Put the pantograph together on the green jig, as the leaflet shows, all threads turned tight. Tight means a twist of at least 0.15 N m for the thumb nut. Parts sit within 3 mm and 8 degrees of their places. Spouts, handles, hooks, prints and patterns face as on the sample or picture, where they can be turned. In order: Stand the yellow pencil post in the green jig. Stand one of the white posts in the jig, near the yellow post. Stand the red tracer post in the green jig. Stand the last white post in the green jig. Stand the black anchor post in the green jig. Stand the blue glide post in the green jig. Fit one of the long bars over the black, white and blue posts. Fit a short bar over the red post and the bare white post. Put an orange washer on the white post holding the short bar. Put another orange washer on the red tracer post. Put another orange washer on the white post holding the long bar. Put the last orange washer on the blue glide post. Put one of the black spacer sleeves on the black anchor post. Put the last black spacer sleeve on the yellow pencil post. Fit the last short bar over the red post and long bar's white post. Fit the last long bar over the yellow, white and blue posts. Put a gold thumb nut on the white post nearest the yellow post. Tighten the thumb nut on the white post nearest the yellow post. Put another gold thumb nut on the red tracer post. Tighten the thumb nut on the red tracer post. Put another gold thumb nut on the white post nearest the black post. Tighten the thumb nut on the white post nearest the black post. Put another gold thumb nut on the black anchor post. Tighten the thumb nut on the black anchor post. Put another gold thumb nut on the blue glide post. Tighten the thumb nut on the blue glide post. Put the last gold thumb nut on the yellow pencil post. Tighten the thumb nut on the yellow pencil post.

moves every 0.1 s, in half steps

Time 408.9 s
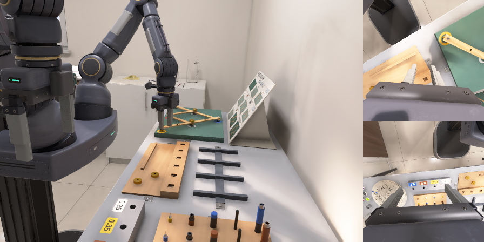C518 R446546353500600500514500599110e385457392 L488588496500600500564499577037e461469538

L493498390498472500500e546514433
L493498390500472500500e542516429
L492500392500474500500
L492500392498476500500
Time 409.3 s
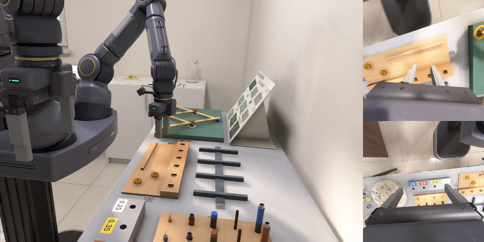C518 R446546353500600500514500599110e385457392 L486588469500600501545499589037e470472522

L493498390498474500500
L493498390498474500500
L493500390498476500500
L492506392500476500500
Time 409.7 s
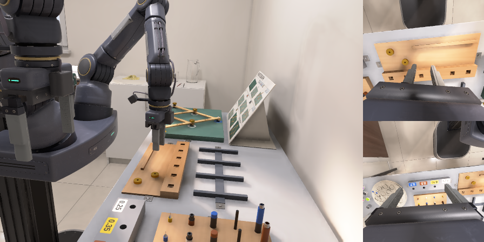C518 R446546353500600500514500599110e385457392 L485588444500600501528500596037e474476503

L492520406500478498500e512534418
L494536420498480498500e512538424
L497542454498482500500
L498534486498488500500
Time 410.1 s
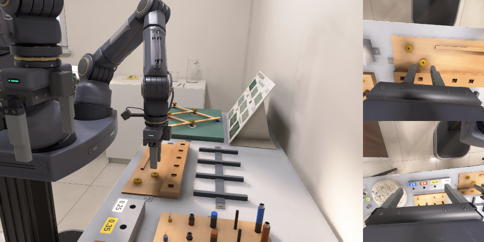C518 R446546353500600500514500599110e385457392 L484596430500600501513499599037e476483487

L500520500498494500500
hold
hold
L498498502
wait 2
L498498504
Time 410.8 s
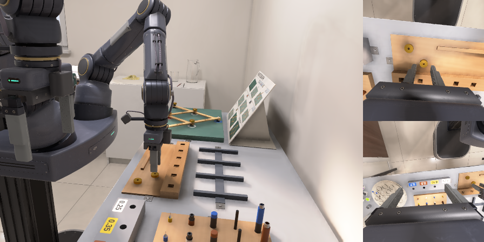C518 R446546353500600500514500599110e385457392 L484598430500600500512500599037e476484485

hold
hold
hold
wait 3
L498508502
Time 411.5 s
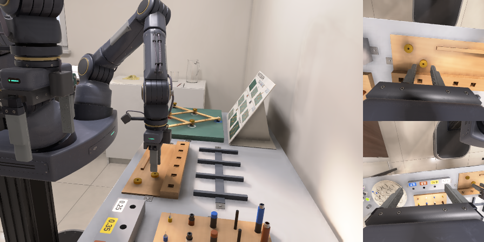C518 R446546353500600500514500599110e385457392 L484598430500600500512500599037e476484486

L496518502
L496526502
L498528502
L500522502
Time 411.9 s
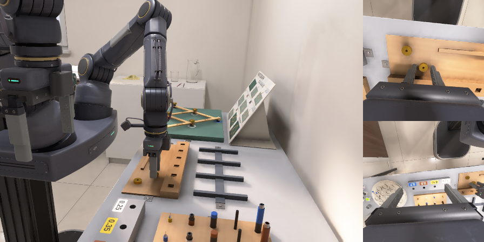C518 R446546353500600500514500599110e385457392 L484604430500600500512500599037e477487483

L498512502
L498504502
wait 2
L498500502500500500463
hold
L500498502
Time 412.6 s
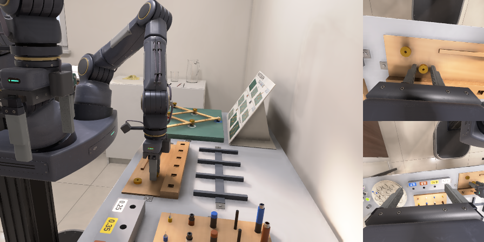C518 R446546353500600500514500599110e385457392 L483605430500600500512500599037e478488482

hold
hold
hold
hold
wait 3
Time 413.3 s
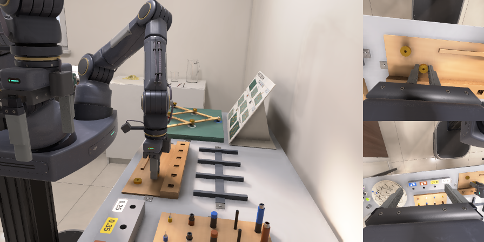C518 R446546353500600500514500599110e385457392 L484605430500600500512500599024e478488482

L498482502
L498464502500498498500
L500444508500492498500
L506432518500484500500
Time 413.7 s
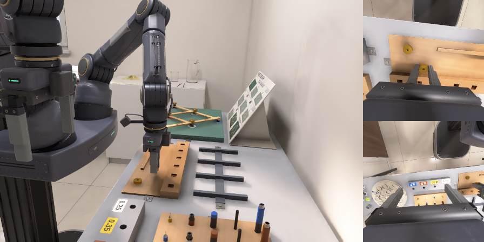C518 R446546353500600500514500599110e385457392 L484598430501600500509500600024e475483485

L519438542500476502500
L532454567500472500500e494470568
L540474581500470500500
L540490587500470500500
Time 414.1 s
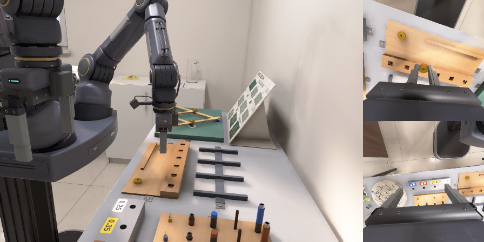C518 R446546353500600500514500599110e385457392 L490588443500600500489500599024e473476498

L542496589500468500500
L542498587500468500500
L542500587500468500500
L542500587500466500500
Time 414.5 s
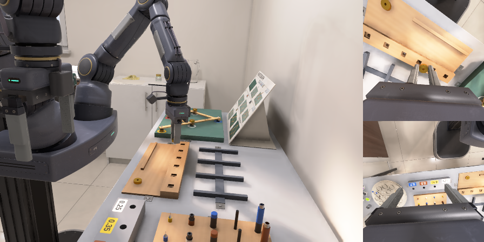C518 R446546353500600500514500599110e385457392 L500587461500600500466500594024e472474510

L544498591500464500500
L542498587500466498500
L542498589500466498500e497500548
L542498587500466500500
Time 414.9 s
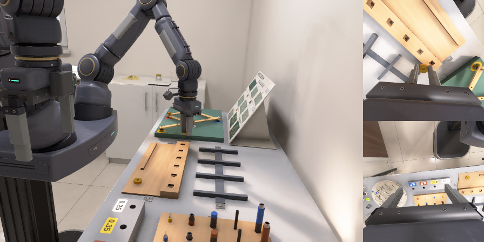C518 R446546353500600500514500599110e385457392 L509587481500600500442500582024e471473521

L544498589500464500500
L542500587502464500500
L540498585502466500500
L542498587500464500500
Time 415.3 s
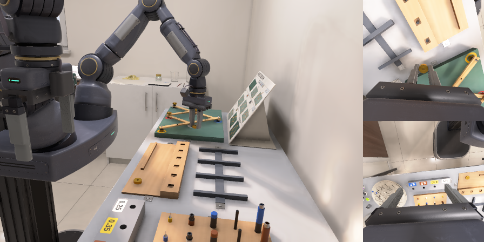C518 R446546353500600500514500599110e385457392 L519587500500600500423500563024e471474529

L542498587500464498500
L542498587500466498500
L540498585500466500500
L542500589500466500500
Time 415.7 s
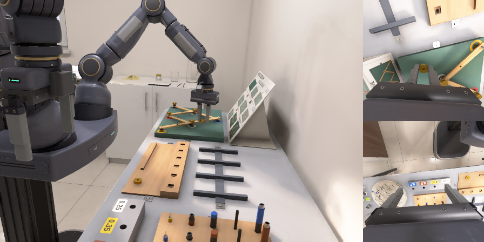C518 R446546353500600500514500599110e385457392 L528587519500600500408500540024e472476535

L542500585500468498500e511524530
L542500585500468500500
L540498585500468500500
L540498585500468498500
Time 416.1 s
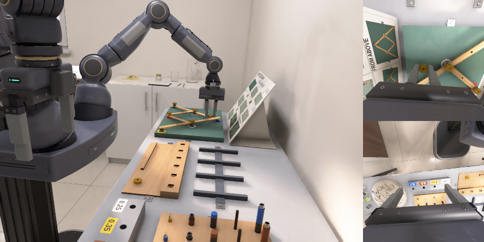C518 R446546353500600500514500599110e385457392 L538587538500600500401500516024e475482541

L542498587502468498500
L542500585502470500500
L538506581500472500500
L532512571500474498500
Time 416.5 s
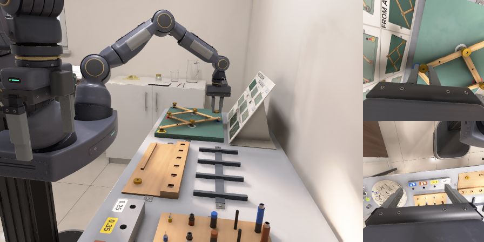C518 R446546353500600500514500599110e385457392 L547588556500600500400500493024e480490545

L521518546500482498500
L510522520500488500500
L504516506500472500500
L500504502502448500500
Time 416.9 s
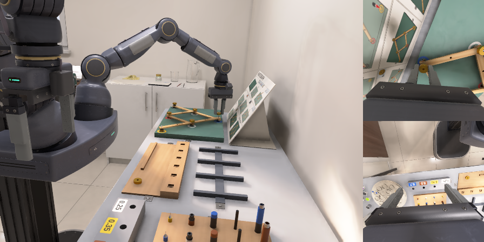C518 R446546353500600500514500599110e385457392 L551592563500600500403500477024e483497547

L498498498500422498500
L498498498500404498500e504496486
L498498500500398500500
L498498500500398500500
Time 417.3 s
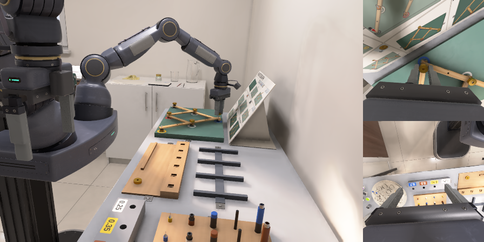C518 R446546353500600500514500599110e385457392 L551592563501600500431500427024e484496543

L498498500500416500500
L498498498500434500500
L498498500500462500500
hold
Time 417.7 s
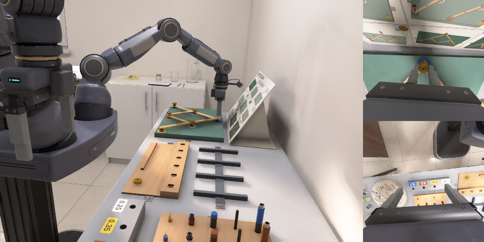C518 R446546353500600500514500599110e385457392 L551592563500600500483500402024e486496540

hold
hold
hold
L498498498
hold
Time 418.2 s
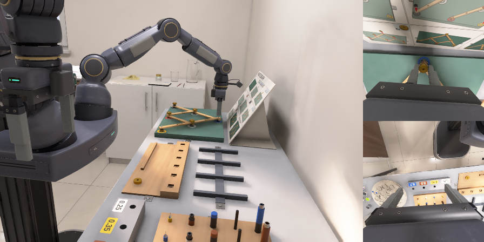C518 R446546353500600500514500599110e385457392 L551592563500600500484500401024e486496540

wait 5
L496500500
hold
L496502500
L498506500
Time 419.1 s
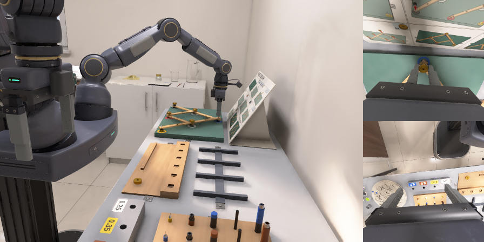C518 R446546353500600500514500599110e385457392 L550593562500600500484500401024e486495540

L498510500
L500510500
L498506500
hold
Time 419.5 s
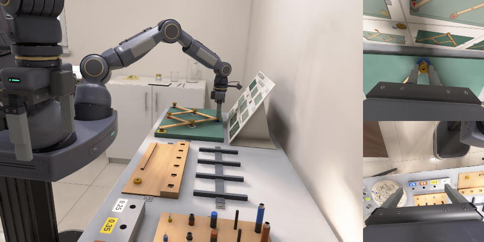C518 R446546353500600500514500599110e385457392 L550595562500600500484500401024e486497540

hold
L498500500500526500500
L498500500500556500500
L498500502500582500500
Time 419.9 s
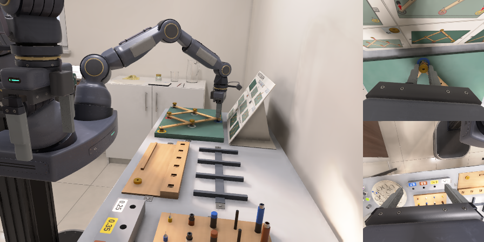C518 R446546353500600500514500599110e385457392 L550595562500600500471500404024e486497541

L498500502500598500500
L498500502500606500500
L498500502500608500500
L498500502500606500500e493508528
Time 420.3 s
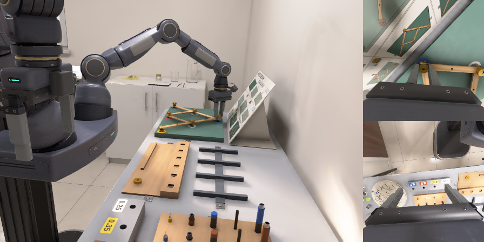C518 R446546353500600500514500599110e385457392 L550595562500600500410500457024e484497546

L500500502500608500500
L500500502500606500500
L500500500502610500500
L500500500502608498500
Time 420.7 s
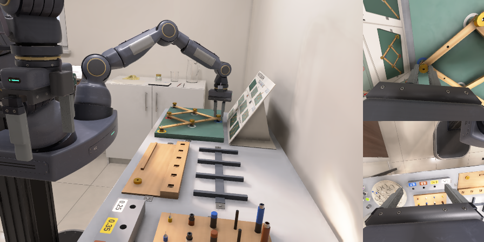C518 R446546353500600500514500599110e385457392 L551595563500600500404500527024e483499551

L500500500500606500500
L500500500500608500500
L498500500500608500500e491512524
L498500500500606500500
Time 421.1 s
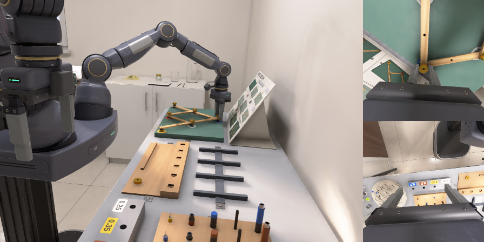C518 R446546353500600500514500599110e385457392 L551595562500600500462500593024e481501555

L498500500500608500500
L498500498500610500500
L498500498500608500500
L498500498500608500500
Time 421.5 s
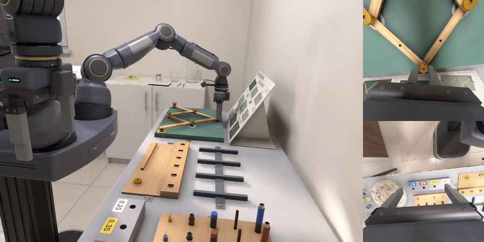C518 R446546353500600500514500599110e385457392 L551595562500600500532500595024e480503559

L498500500500608500500
L498500500500608500500
L498500500500608500500e494516518
L498500500500606498500
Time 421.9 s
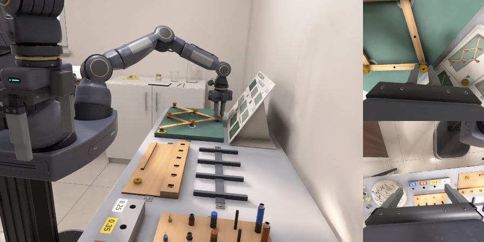C518 R446546353500600500514500599110e385457392 L551595562500600500595500533024e479505562

L496500500500608498500
L496500500502606500500
L496500500502606500500
L496500500500606500500
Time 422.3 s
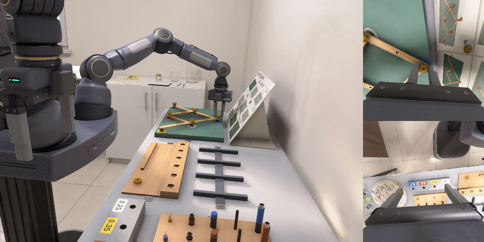C518 R446546353500600500514500599110e385457392 L551595562500600500593500464024e477507565

L496500500500606500500e498520516
L496500500500592500500
L496500500500570500510
L498500500500540502508
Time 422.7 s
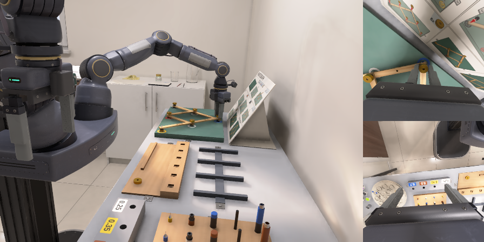C518 R446546353500600500514500599110e385457392 L550595562501600500541500409024e476510568

hold
hold
hold
hold
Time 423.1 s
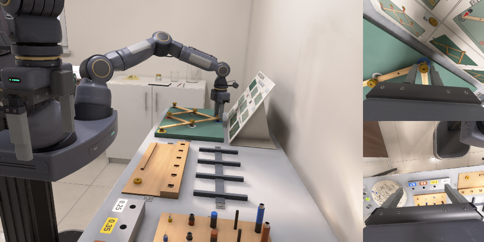C518 R446546353500600500514500599110e385457392 L550596562500600500536500407032e477511568

L498498500500496498500
L498498500500474498500
L498498500500446500500
L500496498500420500500
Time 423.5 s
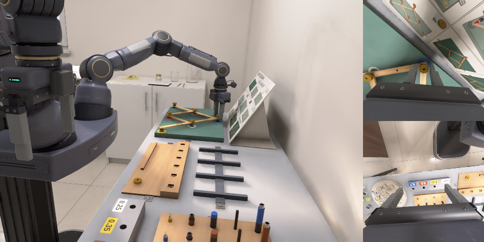C518 R446546353500600500514500599110e385457392 L550596562500600500554500416032e477510567

L500498498500404500500
L498498498500398500500
L498498500500396500500e504492490
L498496500500396500500
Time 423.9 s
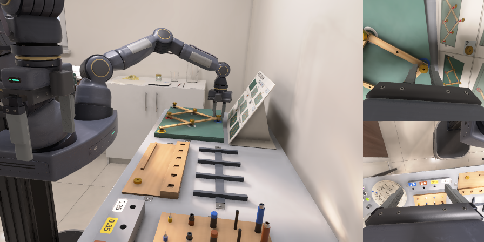C518 R446546353500600500514500599110e385457392 L550596562500600500597500475032e478507564

L500496500500394500500
L500498500500396500500
L498500500500394500500
L498498500500396500500
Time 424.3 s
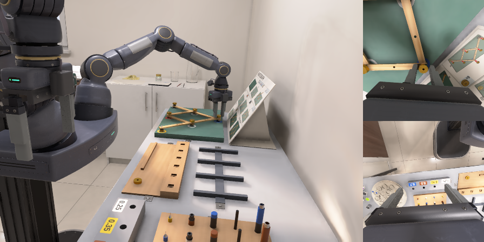C518 R446546353500600500514500599110e385457392 L551595562500600500585500552032e479504561

L498496500500396500500
L498496500500396500500e504494490
L498498500500392500500
L498500500500394500500
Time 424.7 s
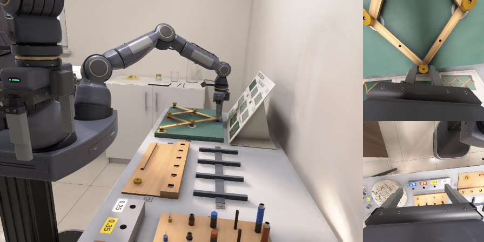C518 R446546353500600500514500599110e385457392 L551595562500600500533500594032e480502558

L498498500500394500500
L498496500500394498500
L498498500500396498500
L498498500498396500500
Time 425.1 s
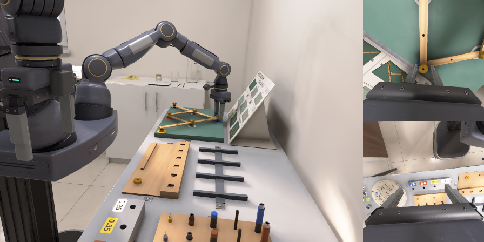C518 R446546353500600500514500599110e385457392 L551595562500600500455500589032e481500554

L498498500498396500500
L498498500500396500500
L498498500500394500500e506496484
L498498500500394500500
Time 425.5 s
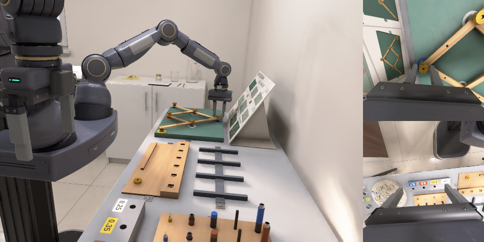C518 R446546353500600500514500599110e385457392 L551595562500600500402500521032e483498550

L498498500500396500500
L498498498500396500500
L498498498500398500500
L498498500500414500500
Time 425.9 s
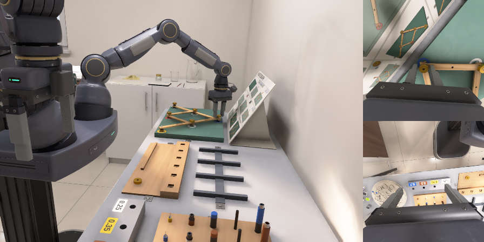C518 R446546353500600500514500599110e385457392 L551595562500600500416500446032e485497545

L498498500500432500500
L498500500500462500500
hold
hold
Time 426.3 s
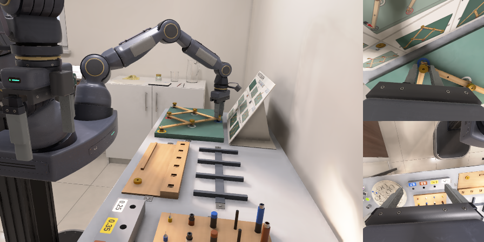C518 R446546353500600500514500599110e385457392 L551595562500600500437500422032e485497543

L498498500500500500468
hold
hold
hold
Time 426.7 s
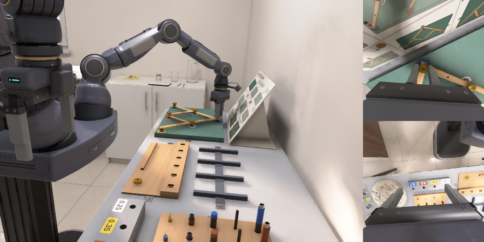C518 R446546353500600500514500599110e385457392 L551595562500600500438500422024e485497543

hold
hold
L498498500500528498500
L498498500500558498500
L498498500500580500500e493506524
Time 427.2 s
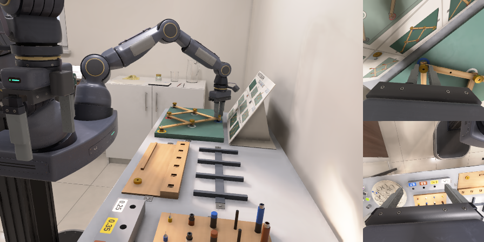C518 R446546353500600500514500599110e385457392 L550595562500600500418500443024e485497544

L498498500500596500500
L498498500500604500500
L498498500500606500500
L498498500500606500500
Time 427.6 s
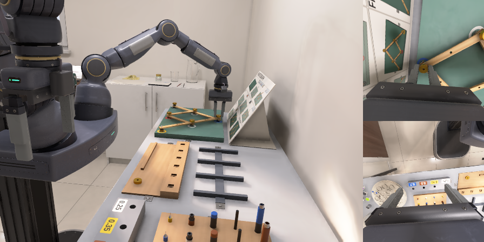C518 R446546353500600500514500599110e385457392 L551595562500600500402500517024e483498549

L498498500500606500500
L498498500500604500500
L498498500500604500500
L498498500500608500500
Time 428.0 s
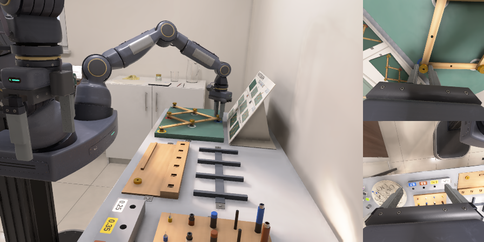C518 R446546353500600500514500599110e385457392 L551595562500600500443500582024e482500553

L498498500500606500500
L498498500500606500500e493514522
L498498500500604500500
L498498500500604500500
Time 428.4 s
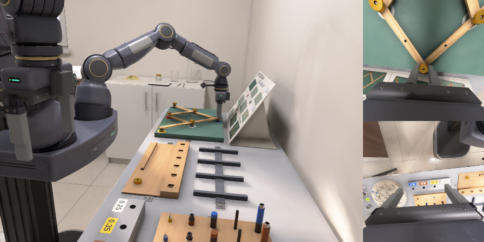C518 R446546353500600500514500599110e385457392 L551595562500600500520500598024e480502558

L498498500500604500500
L498498500500604500500
L498498500500606498500
L498498500500604498500
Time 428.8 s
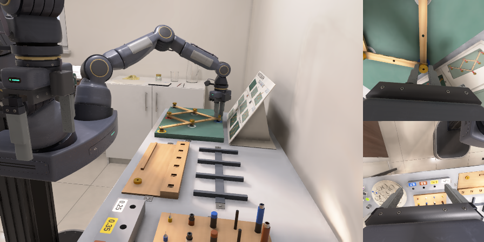C518 R446546353500600500514500599110e385457392 L551595562500600499583500555024e479504561

L498498500502606500500e494516518
L498498500502608500500
L498498500500606500500
L498498500500606500500
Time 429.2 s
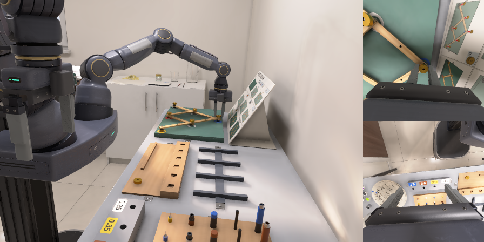C518 R446546353500600500514500599110e385457392 L551595562500600500598500478024e478507564

L498498500500604500500
L498498500500606500500
L498498500500604498500
L498498500500588498500
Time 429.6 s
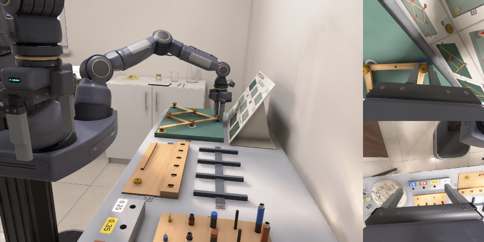C518 R446546353500600500514500599110e385457392 L551595562500600500554500416024e477509567

L498498500500568500510
L498498500500538500508
L498498500500512500500
hold
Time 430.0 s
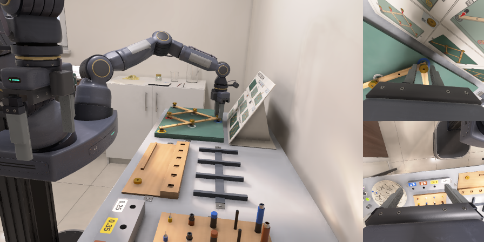C518 R446546353500600500514500599110e385457392 L551595562500600500533500406034e477510567

L498498500500496500500
L498498500500472500500e498502502
L498498500500446500500
L498498498500422500500
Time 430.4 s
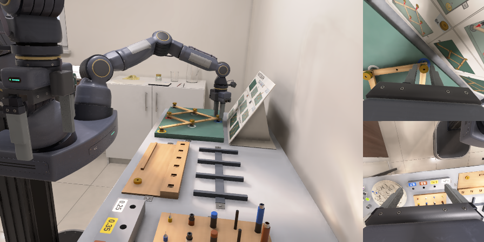C518 R446546353500600500514500599110e385457392 L550595563500600500552500414032e477510567

L500498498500404500500
L498498500500396500500
L498498500500394500500
L498498500500394500500
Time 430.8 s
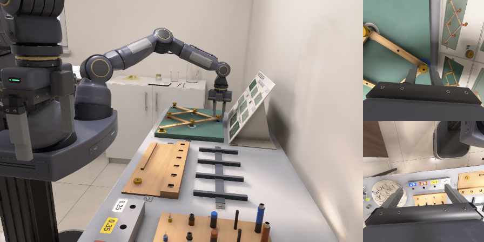C518 R446546353500600500514500599110e385457392 L550595562500600500598500482032e478507564

L498498498500394500500e504492490
L498498500500394500500
L498498500500394500500
L498498498500396500500
